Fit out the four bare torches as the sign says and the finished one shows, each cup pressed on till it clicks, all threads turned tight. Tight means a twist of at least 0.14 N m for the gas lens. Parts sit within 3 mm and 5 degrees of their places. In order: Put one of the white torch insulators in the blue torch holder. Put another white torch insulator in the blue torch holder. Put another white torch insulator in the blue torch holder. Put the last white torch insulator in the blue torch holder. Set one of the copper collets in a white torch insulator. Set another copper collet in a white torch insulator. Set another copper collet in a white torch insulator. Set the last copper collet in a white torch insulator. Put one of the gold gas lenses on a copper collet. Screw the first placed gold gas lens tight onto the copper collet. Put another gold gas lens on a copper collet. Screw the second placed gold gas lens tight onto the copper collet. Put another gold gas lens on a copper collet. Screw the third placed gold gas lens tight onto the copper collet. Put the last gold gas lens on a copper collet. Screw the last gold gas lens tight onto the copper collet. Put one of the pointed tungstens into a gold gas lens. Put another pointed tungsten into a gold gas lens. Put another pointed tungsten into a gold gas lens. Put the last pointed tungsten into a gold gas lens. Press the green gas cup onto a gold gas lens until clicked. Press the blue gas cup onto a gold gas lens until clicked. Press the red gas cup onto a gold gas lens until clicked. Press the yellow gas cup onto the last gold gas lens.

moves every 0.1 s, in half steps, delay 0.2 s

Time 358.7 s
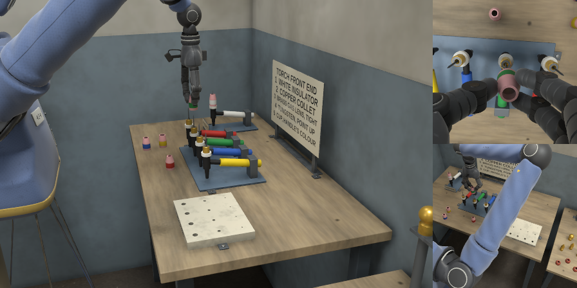C522 R479594590501600501474499596015t500482677i515520678m485519677e468480482

hold
hold
R498516500500500502500t500522489i500481492m500484494
R498536498500500504500t500532483i500473488m500476490
R498552498t500532482i500472487
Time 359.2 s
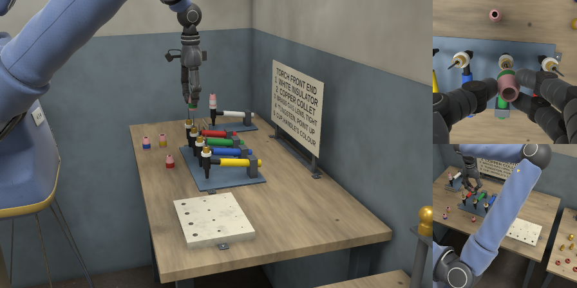C522 R479594590500600500474500597015t500482677i515520678m485519677e468480483

R498556500i500471487m500476489e523528510
R496548502
R496536502
R496526502
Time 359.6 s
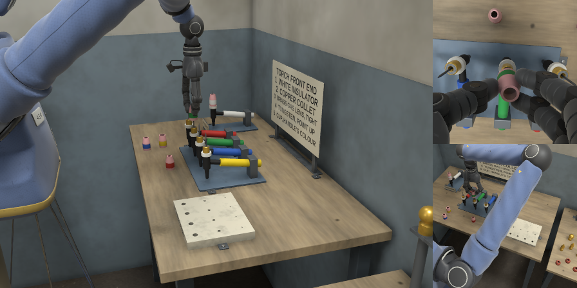C522 R479606589498600500474500597013t500483676i515520678m485518677e473486484

R498520502
R498516502
R498514502
R498512500
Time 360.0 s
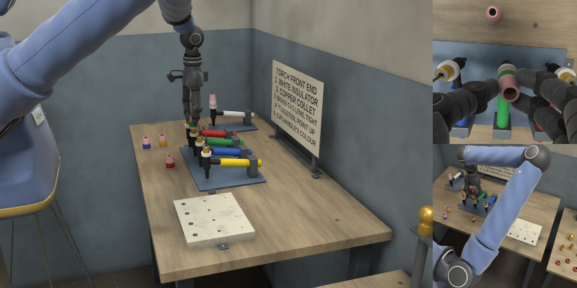C522 R479611589498600500474499597013t500483676i515520678m485518677e475489485

R496512500
R496514502
R498516502
R498520502
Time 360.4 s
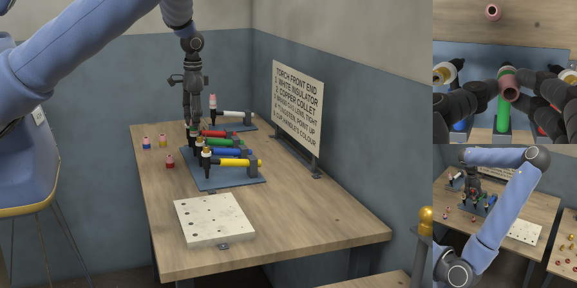C522 R479614589498600500474499597013t500483676i515520678m485517677e477491485

R498526502t500532483i500473489
Re505510508
R496524500
hold
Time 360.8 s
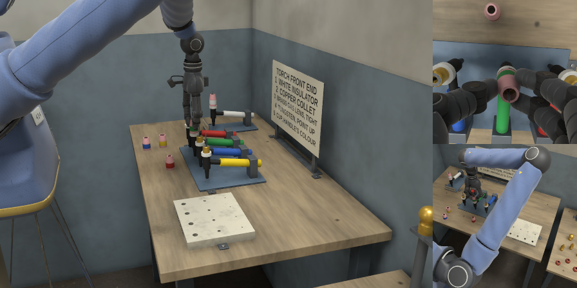C522 R479615589498600501474499597013t500483675i515520677m485517676e477491485

hold
R496516502
R496508502
R496502502
R496498502t500525488i500479492m500482493
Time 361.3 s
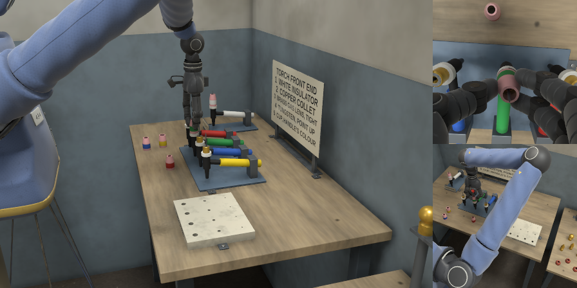C522 R479615589498600501474499597013t500483675i515520677m485517676e477491485

Rt500509497i500493498m500494498
Rt500499500i500501500m500501500
Rt500498500i500502500m500502500
Rt500497500i500503500m500503500
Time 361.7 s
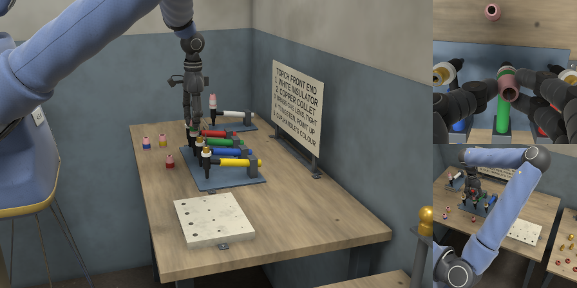C522 R479614589498600501474499597014t500482676i515520678m485517677e477491485

Rt500497499i500504500m500504500
Rt500492500i500507500m500508501
Rt500492500m500510501
Rt500494501i500503500
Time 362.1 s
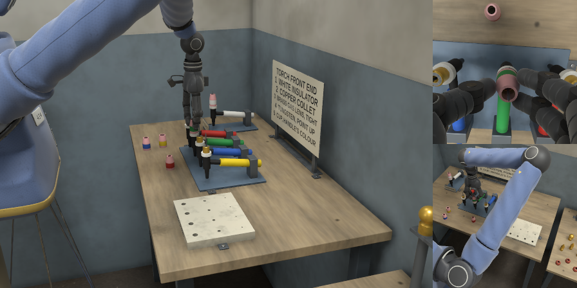C522 R479615589498600500474499597022t500478676i515524678m485521677e477491485

Rt500498501m500503501
R498494500
R498480500m500499500
R498462502m500499500
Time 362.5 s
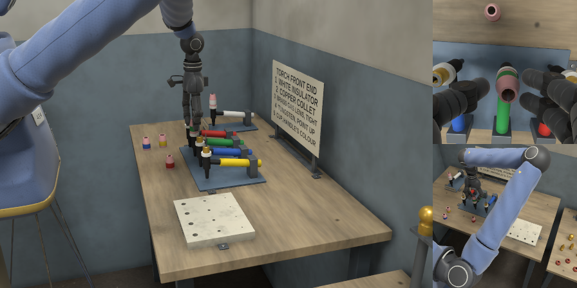C522 R479615589498600500474499597035t500471676i515528678m485529678e477491485

R498442502
R496432504t500498500i500501500m500501500e472466494
R487444509
R475466516
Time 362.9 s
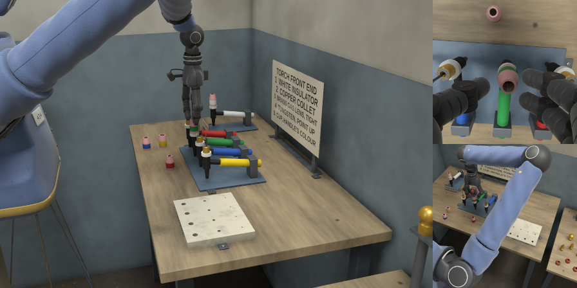C522 R479608589498600500474499597034t500471677i515528678m485528678e474488484

R453492532
R430510546
R413524555498500498500e504504565
R407532556e502506572
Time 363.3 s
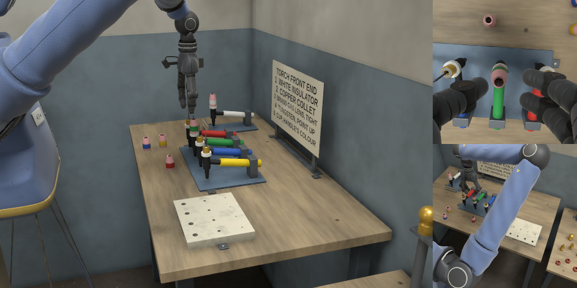C522 R472600594498600500474499596037t500469677i515529678m485529678e471483489

R407536558e506514575
R409540556e508520575
R413544555502500500500e505524579
R415550553e505528583
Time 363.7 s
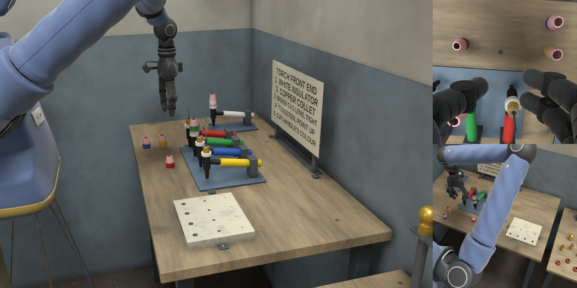C522 R453608606500600499474501597037t500469677i515529678m485529678e471485506

R421556549e503532583
R430560542500500500500e505536579
R451552530
R473538516502500500500
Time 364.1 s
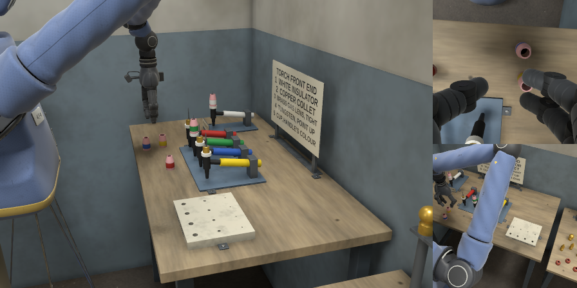C522 R436619617500600499474501597037t500469677i515529678m485529678e471490525

R490520505
R496506502
hold
hold
